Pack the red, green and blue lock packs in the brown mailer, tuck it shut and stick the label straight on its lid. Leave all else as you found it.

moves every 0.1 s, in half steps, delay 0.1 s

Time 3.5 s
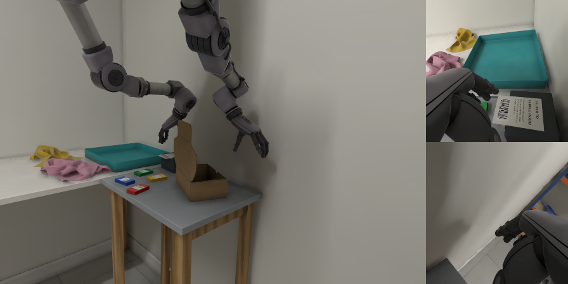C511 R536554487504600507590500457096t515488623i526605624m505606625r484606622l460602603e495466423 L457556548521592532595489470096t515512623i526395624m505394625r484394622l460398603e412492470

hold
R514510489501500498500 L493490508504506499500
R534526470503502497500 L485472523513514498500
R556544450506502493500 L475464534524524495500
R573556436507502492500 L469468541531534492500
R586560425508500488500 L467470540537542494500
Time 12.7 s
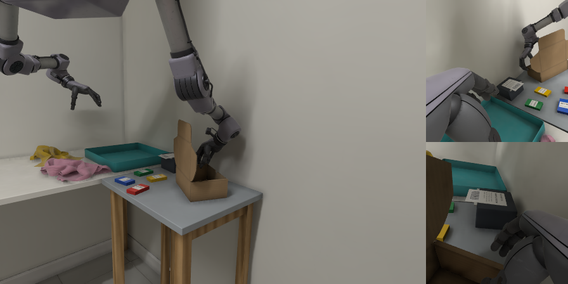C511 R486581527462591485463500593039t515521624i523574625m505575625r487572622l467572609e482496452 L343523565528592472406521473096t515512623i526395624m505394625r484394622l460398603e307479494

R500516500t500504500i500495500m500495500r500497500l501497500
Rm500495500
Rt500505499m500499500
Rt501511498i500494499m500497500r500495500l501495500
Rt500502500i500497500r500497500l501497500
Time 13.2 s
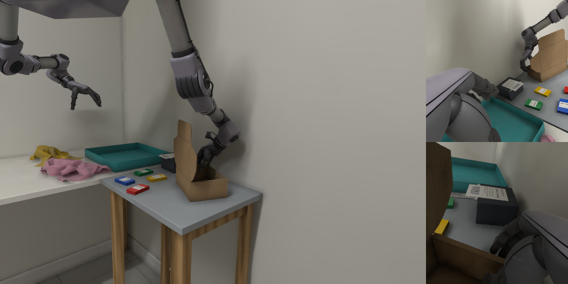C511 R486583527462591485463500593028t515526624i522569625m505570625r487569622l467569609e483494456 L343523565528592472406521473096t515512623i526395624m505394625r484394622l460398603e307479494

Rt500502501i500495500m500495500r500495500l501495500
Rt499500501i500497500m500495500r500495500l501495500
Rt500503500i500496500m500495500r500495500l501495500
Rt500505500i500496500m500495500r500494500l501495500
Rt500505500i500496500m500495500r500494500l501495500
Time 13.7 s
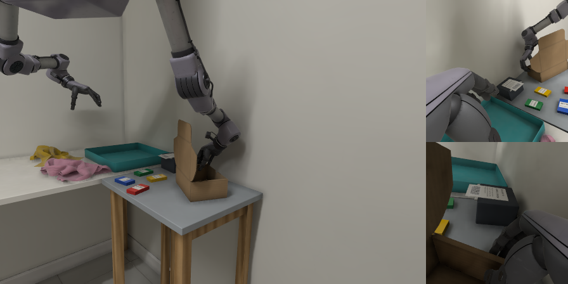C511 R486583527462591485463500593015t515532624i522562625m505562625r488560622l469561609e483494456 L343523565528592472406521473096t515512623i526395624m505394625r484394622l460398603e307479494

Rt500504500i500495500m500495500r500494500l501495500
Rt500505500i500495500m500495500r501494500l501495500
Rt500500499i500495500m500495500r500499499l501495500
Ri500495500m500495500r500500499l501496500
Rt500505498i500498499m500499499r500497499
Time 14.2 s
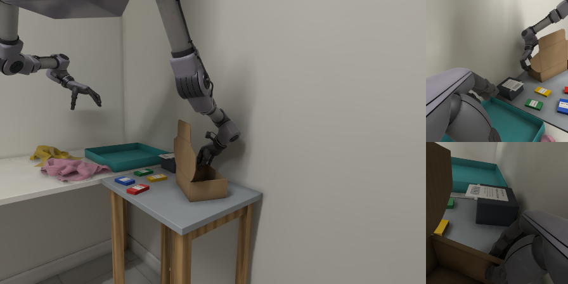C511 R486583527462591485463500593008t515533625i521556626m505556626r488556622l470554610e483494456 L343523565528592472406521473096t515512623i526395624m505394625r484394622l460398603e307479494

Rt501515496i500496498m500499499r500499499
Rt502522493i500494497m500498498r500498499
Rt503523492i499491496m500496498r500497499l500498499
Rt502520493i499489496r500498499
Rm500495498r500497499
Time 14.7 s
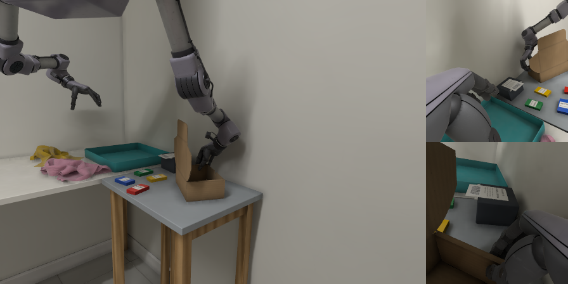C511 R486584527462591485463500593005t515536624i521556625m505556625r489555621l471553609e483494455 L343523565528592472406521473096t515512623i526395624m505394625r484394622l460398603e307479494

Rl500499500
Rl499500500
R502500501
R507500498500508500500l500499500
R516500496500518500500
R521500492498526499500
R528500491500532500500
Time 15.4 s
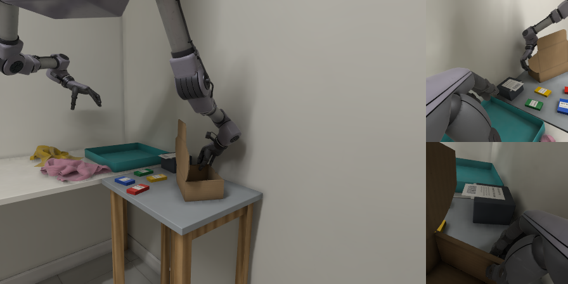C511 R488584527461591488469500595005t515536624i521556625m505556625r489555621l471553610e483495453 L343523565528592472406521473096t515512623i526395624m505394625r484394622l460398603e307479494

R528500489500536500500
R527500487500536500500
R525500484500536500500
R526500483500536500500
R526500481500536500500
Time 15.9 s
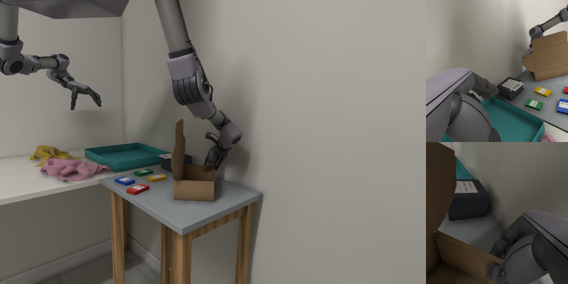C511 R495583524459591500500500600005t515536624i521556625m505556625r489555621l471553610e482499440 L343523565528592472406521473096t515512623i526395624m505394625r484394622l460398603e307479494

R525500478500536500500
R524500476500536500500
R522500473500536500500l499498499
R520500473500536500500l499498499
R519500472501536498500l499499500
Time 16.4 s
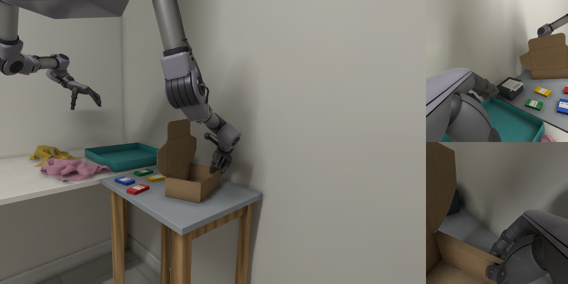C511 R501583519461591513532500595005t515536624i521556625m505556625r489555621l471552609e480500427 L343523565528592472406521473096t515512623i526395624m505394625r484394622l460398603e307479494

R517500470501536498500l499500500
R515502469500536500500l499500500
R514502467500536500500l499498500
R512500466500536500500l499499500
R511500464500536500500l499498499
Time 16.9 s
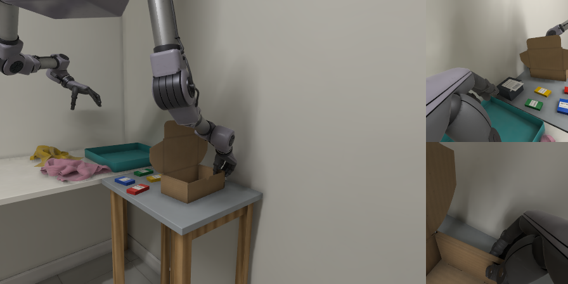C511 R506583511468591525561500579005t515536624i521556625m505556625r489555621l471553609e473501417 L343523565528592472406521473096t515512623i526395624m505394625r484394622l460398603e307479494

R509500463500536500500l499499499
R507500462500536500500l499499500
R505500462500538500500l498500500
R501502461500536500500l498499500
R500500463502536501500l498498500
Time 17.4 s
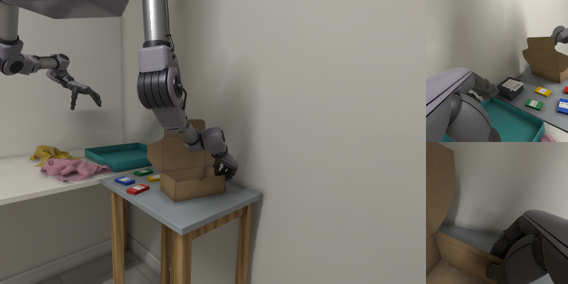C511 R509583500479592534585500553005t515536624i521556625m505556625r489555621l471553609e466500407 L343523565528592472406521473096t515512623i526395624m505394625r484394622l460398603e307479494

R499500460502538501500l498499500
R497500462500536500500l498498500
R492500462500536500500l498498499
R492498462502536501500l498498499
R491498460502536501500l498498499
